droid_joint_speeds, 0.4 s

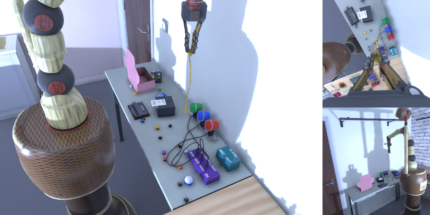R joints 3 5 16 89 -1 71 110, 576 -34 563, 0 -1 -100, 93 -38 0, 11. Torso joints 412. Base. Camera 92 -828 992, 31 71 -63, 92 -40 1

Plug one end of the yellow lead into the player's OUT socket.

[0.02, 0.00, 0.00, 0.00, 0.01, 0.00, -0.02, 1.00, 0.000, 0.000, 0.002, 0.001]
